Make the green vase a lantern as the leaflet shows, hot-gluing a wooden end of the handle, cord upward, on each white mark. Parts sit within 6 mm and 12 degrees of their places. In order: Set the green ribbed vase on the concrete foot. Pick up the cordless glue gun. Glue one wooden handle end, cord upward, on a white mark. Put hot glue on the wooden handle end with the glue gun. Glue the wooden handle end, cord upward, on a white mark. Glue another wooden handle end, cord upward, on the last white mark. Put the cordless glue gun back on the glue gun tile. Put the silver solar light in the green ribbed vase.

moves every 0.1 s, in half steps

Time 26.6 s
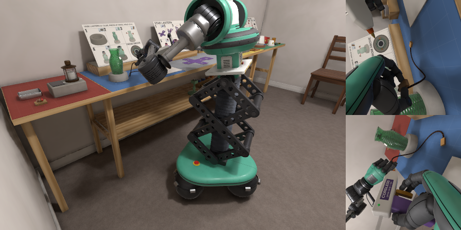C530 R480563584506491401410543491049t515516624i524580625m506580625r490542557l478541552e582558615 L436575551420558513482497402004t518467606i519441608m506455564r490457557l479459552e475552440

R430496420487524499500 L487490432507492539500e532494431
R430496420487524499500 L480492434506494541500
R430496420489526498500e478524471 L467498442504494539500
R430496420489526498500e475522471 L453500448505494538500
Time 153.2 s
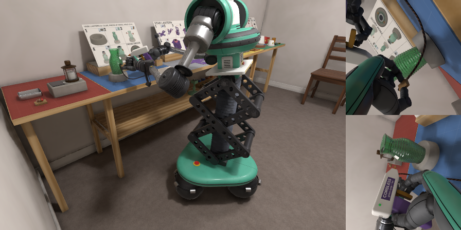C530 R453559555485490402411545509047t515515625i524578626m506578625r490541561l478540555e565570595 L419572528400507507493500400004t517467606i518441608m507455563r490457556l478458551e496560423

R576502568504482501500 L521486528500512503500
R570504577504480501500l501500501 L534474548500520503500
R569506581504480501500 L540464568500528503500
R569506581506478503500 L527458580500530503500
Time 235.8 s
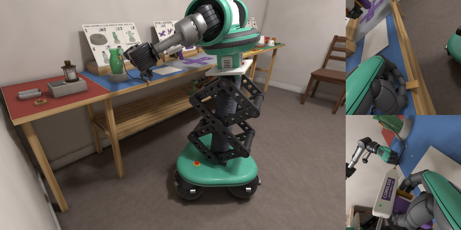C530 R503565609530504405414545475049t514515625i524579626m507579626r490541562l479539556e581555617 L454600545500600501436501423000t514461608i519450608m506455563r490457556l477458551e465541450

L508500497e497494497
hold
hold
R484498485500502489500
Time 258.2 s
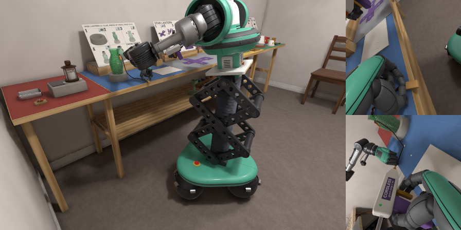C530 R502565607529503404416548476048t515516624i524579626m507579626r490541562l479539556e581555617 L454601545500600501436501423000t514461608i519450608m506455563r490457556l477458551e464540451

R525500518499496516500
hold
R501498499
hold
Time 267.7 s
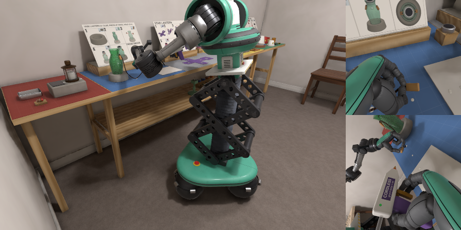C530 R504565608530504405414544475049t515515624i524579626m507579626r490541562l479539556e582555617 L448588575537585538567504425000t513461608i519450609m507455563r490457556l478458551e469550456

L520524505477514525500
L520524502477514525500
L518526501477514528500
L517526499477514528500e492490523
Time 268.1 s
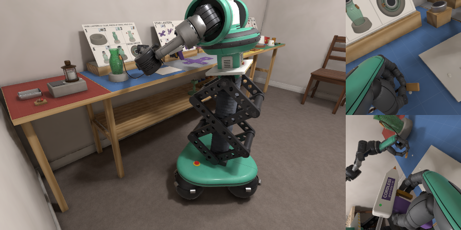C530 R504565608530504405414544475049t515515624i524579626m507579626r490541562l479539556e582555617 L452594575523595520558503419000t513461608i519450609m507455563r490457556l478458551e468548461

L514526497478514529500e492490520
L511524497480512528500
L511520497485510522500
L508514497489508514500
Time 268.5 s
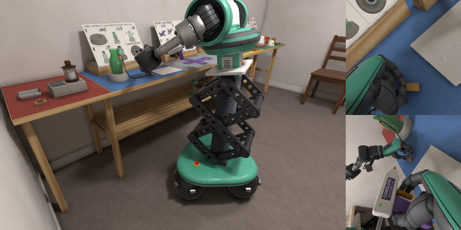C530 R504565608530504405414544475049t515515624i524579626m507579626r490541562l479539556e582555617 L454599574506600505550501414000t513461608i519450609m507455563r490457556l478458551e467547465

L506510497492506512500
L504508498495504509500
L504508498
hold
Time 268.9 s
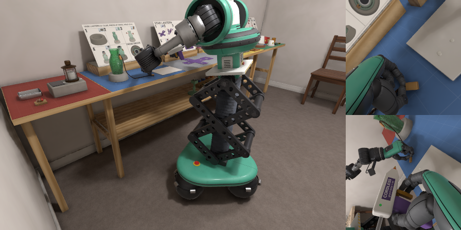C530 R504565608530504405414544475049t515515624i524579626m507579626r490541562l479539556e582555617 L454600573500600501548501412000t513461608i519450609m507455563r490457556l478458551e467547466

hold
Lt508477483i505519482m500500501l501501501
L503504497t506489492i502505492m500500502r500500503l500500502
Lt504507498i499487499m500501506r500504506l501503505
Lt503514500i498481499m500501510r500503509l501502504
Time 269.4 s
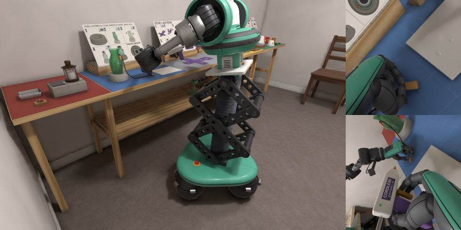C530 R504565608530504405414544475049t515515624i524579626m507579626r490541562l479539556e582555617 L454600573500600500547500412000t513461605i519447607m507456565r490458559l478459553e467547466

Lt504516502i498480501l501501503
L501498501t502514503i498488501l500500502
L501490501t501504500i500497501m500500502r500500502
L500484500t500500499i500501500r500500501l500500502
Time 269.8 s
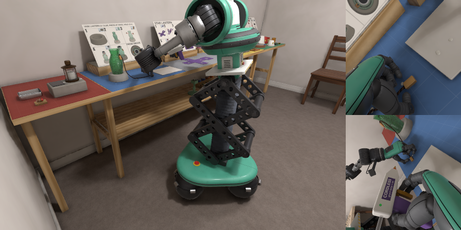C530 R504565608530504405414544475049t515515624i524579626m507579626r490541562l479539556e582555617 L454600573500600501547500412021t517478608i517429608m507456573r490460566l478460557e467547466

L499474499i500502500
L500466497499502501500l500500502
L500460492500510506500
L498460484502518507500l501500501
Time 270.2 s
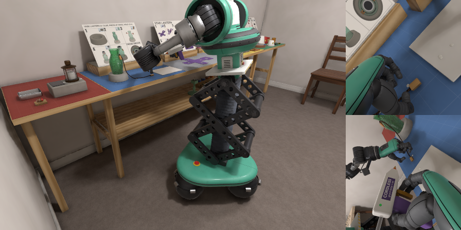C530 R504565608530504405414544475049t515515624i524579626m507579626r490541562l479539556e582555617 L454594573498600501545501411018t517476606i517430608m507456574r490460566l478460559e466545465

L496468477503526511500l501501501
L496474475505532513500
L496480472503534514500
L496482472503532514500
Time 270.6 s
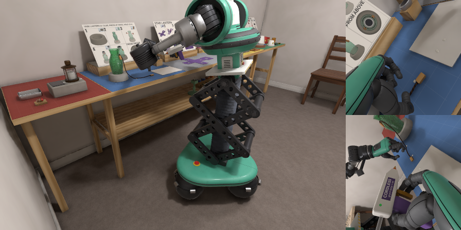C530 R504565608530504405414544475049t515515624i524579626m507579626r490541562l479539556e582555617 L453588568490599504525507403018t517476606i517431608m507456574r490460566l479461560e464541457

L496482472503532514500
L495482473503532514500e495472462
L495482473505532513500
L496482475503530511500
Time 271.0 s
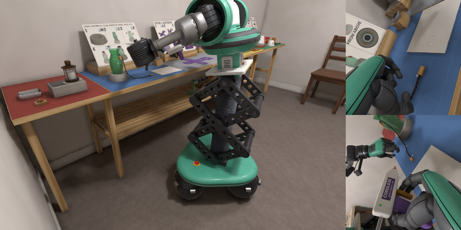C530 R504565608530504405414544475049t515515624i524579626m507579626r490541562l479539556e582555617 L452584562481598511501511401018t517476606i517431608m507456574r490460566l479461560e463536449

L498488479502524510500
L497490486502518507500
hold
L500498497
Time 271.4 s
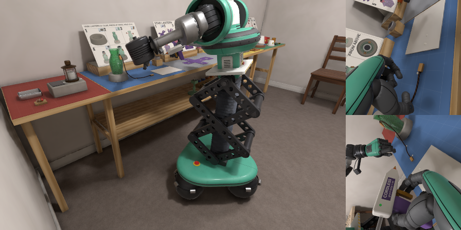C530 R504565608530504405414544475049t515515624i524579626m507579626r490541562l479539556e582555617 L451582559478596515487512402018t517476606i517431608m507456574r490460566l479461560e463534445

hold
L501498499500500500500
hold
Lt513493503i500493503m499500506r500500501
Lt536476500i500469509m498490532r500500517l500500504
Lt547457489i502445502m497447551r496473548l496492530
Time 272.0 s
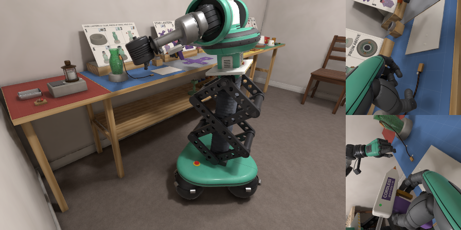C530 R504565608530504405414544475049t515515624i524579626m507579626r490541562l479539556e582555617 L451582559478596515487512402016t531469610i516421613m506457584r490461570l479461561e463534445

Lt537443475i506437486m498403530r492421546l488458544
Lt508441466i508461485m500401496r493401517l478425525
Lt492458473i508483489r496424488l483428500
Lt495481484i505496496m501486491r500467482l493463490
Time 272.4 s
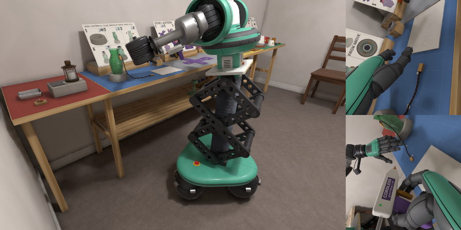C530 R504565608530504405414544475049t515515624i524579626m507579626r490541562l479539556e582555617 L451582559478596515487512402031t565403577i524362602m504352608r482368609l460395599e463534445

Lt495498500i499508507m500506505r500490491l499489493
Lt497515511i492537524m499544520r501519512l501505504
Lt486529516i490569527m500587501r504567515l507536511
Lt475541509i495581514m502593466r507596484l516570493
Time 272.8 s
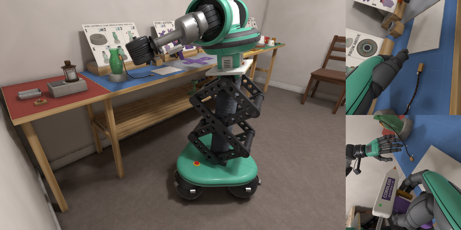C530 R504565608530504405414544475049t515515624i524579626m507579626r490541562l479539556e582555617 L451582559478596515487512402002t556411585i518393623m504396625r484384616l461395599e463534445

Lt466542497i499554503m502561453r506577455l517567466
Lt474531493m502520467r504536453l507540460
Lt486516494i500505499m501503489l504510471
Lt495505497m500501494r500502492l503500490
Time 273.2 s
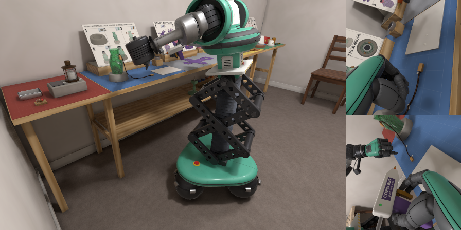C530 R504565608530504405414544475049t515515624i524579626m507579626r490541562l479539556e582555617 L451582559478596515487512402000t524453582i517446626m506456580r490461571l477462564e463534445

L500500500501502501500t497503498i500506498m500500495r500499495l501500495
L494502495503512508500l501499498
L488506489506522514500
L484508485508528518500
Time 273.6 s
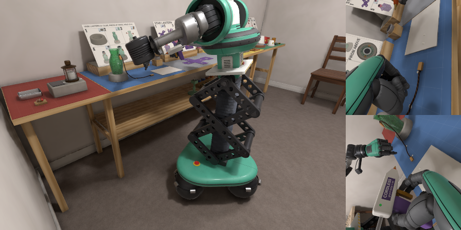C530 R504565608530504405414544475049t515515624i524579626m507579626r490541562l479539556e582555617 L450583558474595519479513403000t521455580i517452624m506456575r490460566l477461559e463533443

L484508485508530518500
L484508485509532520500
L483508486508532521500
L481508485508532521500
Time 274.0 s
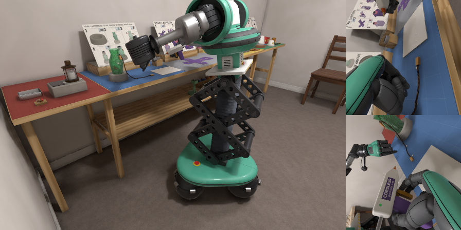C530 R504565608530504405414544475049t515515624i524579626m507579626r490541562l479539556e582555617 L446584556467589531456514411000t521456580i517452624m506456575r490460566l477461559e464533439

L481506485509532520500
L481508485511532521500
L481508485509532522500
L481508485508532521500
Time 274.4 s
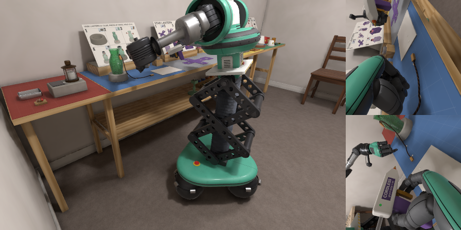C530 R504565608530504405414544475049t515515624i524579626m507579626r490541562l479539556e582555617 L442586554463581545435512425000t521456580i517452624m506456575r490460566l477461559e466534436

L481508485508532521500
L480508486508532521500
L480510486508532521500
L478514488509530520500
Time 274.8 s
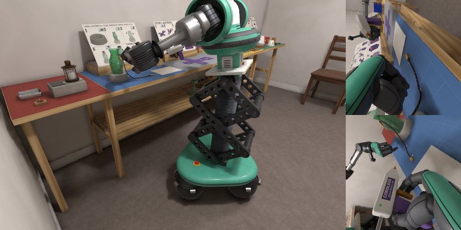C530 R504565608530504405414544475049t515515624i524579626m507579626r490541562l479539556e582555617 L438587551463573558419505442000t521456580i517452624m506456575r490460566l477461559e468538436

L478522491508528518500e502514513
L482526499505518513500
L486528506
L492524509
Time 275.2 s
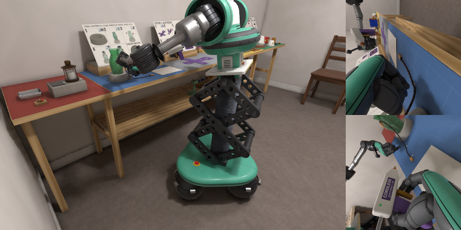C530 R504565608530504405414544475049t515515624i524579626m507579626r490541562l479539556e582555617 L434592551466567566412500453000t521456580i517452624m506456575r490460566l477461559e468541440

L495516506
L496512504
L496510504
L497506503
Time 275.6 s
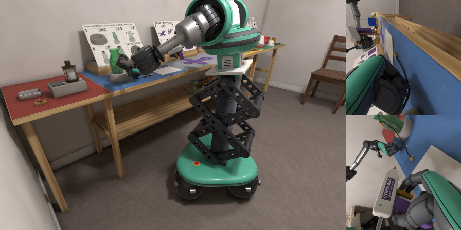C530 R504565608530504405414544475049t515515624i524579626m507579626r490541562l479539556e582555617 L433596552465567565412500453000t521456580i517452624m506456575r490460566l477461559e468543442

hold
hold
hold
L501500501
L503502506
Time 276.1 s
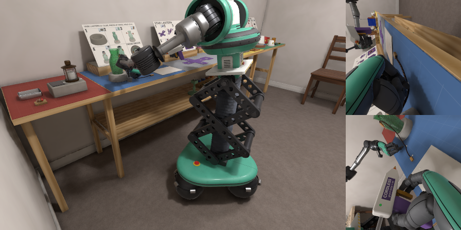C530 R504565608530504405414544475049t515515624i524579626m507579626r490541562l479539556e582555617 L433596553465567565412500453000t521456580i517452624m506456575r490460566l477461559e468543442

L503502508
L503502508
L502502507
L502502507
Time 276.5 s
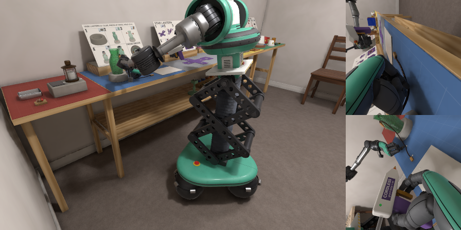C530 R504565608530504405414544475049t515515624i524579626m507579626r490541562l479539556e582555617 L433597554465567565412500453000t521456580i517452624m506456575r490460566l477461559e468544444

hold
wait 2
L500500500
L500502500
hold
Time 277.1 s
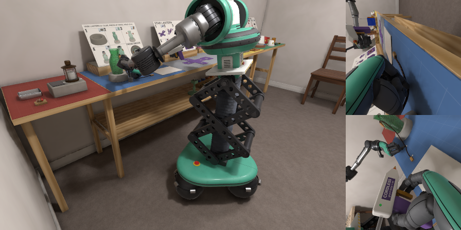C530 R504565608530504405414544475049t515515624i524579626m507579626r490541562l479539556e582555617 L433597555465567565412500453000t521456580i517452624m506456575r490460566l477461559e468544444

L500500500i500499500
hold
Li500498501
L499500501i499497501
L496502504i500498501
L495504509i500502499
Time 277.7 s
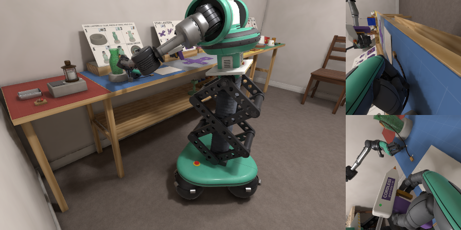C530 R504565608530504405414544475049t515515624i524579626m507579626r490541562l479539556e582555617 L433597555466567565412500453000t521456580i517452625m506456575r490460566l477461559e468544445

L492504509i500501500
L489506509
L487506507
hold
L489506509i500499500
hold
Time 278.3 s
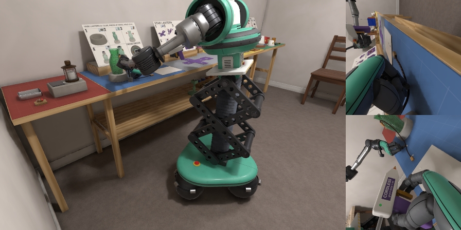C530 R504565608530504405414544475049t515515624i524579626m507579626r490541562l479539556e582555617 L433597556466568565411500454000t521456580i518454624m506456575r490460566l477461559e468544446

Li500498501
L486506509
L483508512i499497501
L482508513
L481510515
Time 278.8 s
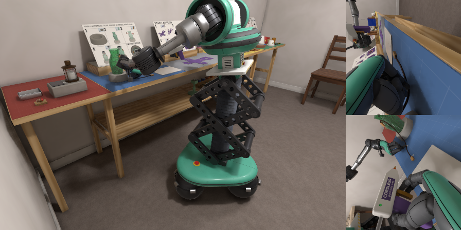C530 R504565608530504405414544475049t515515624i524579626m507579626r490541562l479539556e582555617 L433597556466568565411501454000t521456580i517453624m506456575r490460566l477461559e468544447

Li499497501
hold
Li499496501
Li499497501
L479510516
L478510518i499495501
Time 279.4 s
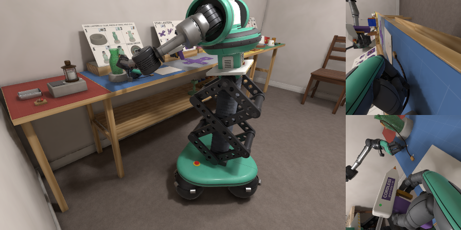C530 R505565608530504405414544475049t515515624i524579626m507579626r490541562l479539556e582555617 L433597556467568565411501454000t521456580i517453624m506456575r490460566l477461559e468544447

L475512521i499496501
hold
hold
Li499495501
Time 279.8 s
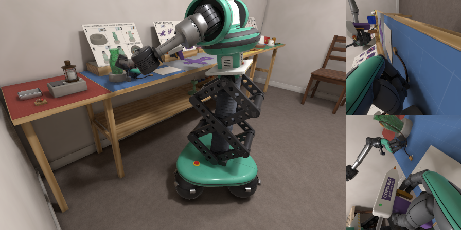C530 R504565609530504405414544475049t515515624i524579626m507579626r490541562l479539556e582555617 L430597559466567566412500453000t521456580i517453624m506456575r490460566l477461559e467545450

L500510500499500501500
hold
Li499494502
hold
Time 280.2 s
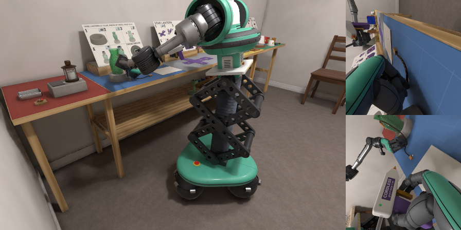C530 R504565608530504405414544475049t515515624i524579626m507579626r490541562l479539556e582555617 L430597559465567566412500453000t521456580i517452625m506456575r490460566l477461559e467545450

hold
Li499496501
hold
hold
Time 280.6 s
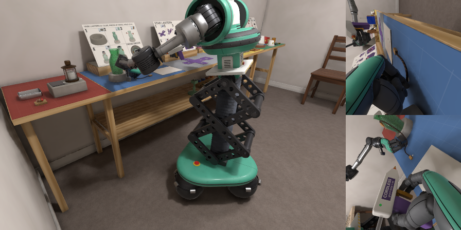C530 R504565608530504405414544475049t515515624i524579626m507579626r490541562l479539556e582555617 L430597559465567566412500453000t521456580i517451625m506456575r490460566l477461559e467545450

L501504499i499497501
L504496496
L510486493
L514474488i500501500e496482475
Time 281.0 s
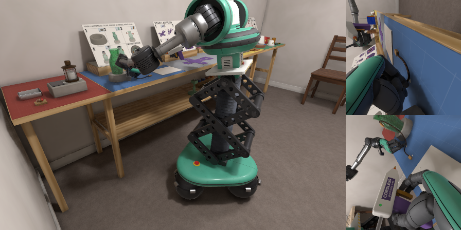C530 R504565608530504405414544475049t515515624i524579626m507579626r490541562l479539556e582555617 L431595558465567565412500453000t521456580i516448626m506456575r490460566l477461559e467544448

L521462478i501504499
L526456469
L527462471
L523470478
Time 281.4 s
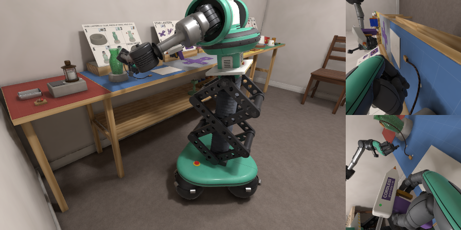C530 R504565608530504405414544475049t515515624i524579626m507579626r490541562l479539556e582555617 L436587552465567565412499453000t521456580i517452625m506456575r490460566l477461559e467539440

L514484488
hold
hold
hold
hold
